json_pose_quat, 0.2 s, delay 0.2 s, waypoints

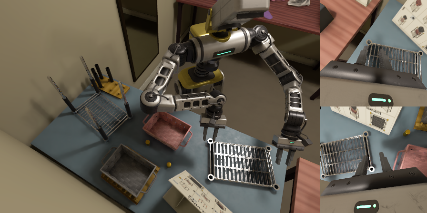R 420 -186 184, 46 -21 -86, -42 -91 0, 34. L 626 87 158, 62 -31 -72, -45 -89 0, 33. Base. Camera 697 -507 986, -54 16 -82, 31 95 -2
{"right": {"position": [0.420, -0.186, 0.184], "rotation": [0.058, 0.943, -0.207, 0.254], "gripper": 0.034}, "left": {"position": [0.626, 0.087, 0.158], "rotation": [0.087, 0.902, -0.216, 0.364], "gripper": 0.033}, "base": [0.000, 0.000, 0.000]}

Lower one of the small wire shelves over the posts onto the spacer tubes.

{"right": {"position": [0.461, -0.193, 0.164], "rotation": [0.142, 0.961, -0.049, 0.230], "gripper": 0.044}, "left": {"position": [0.586, 0.117, 0.139], "rotation": [0.120, 0.879, -0.308, 0.344], "gripper": 0.044}}
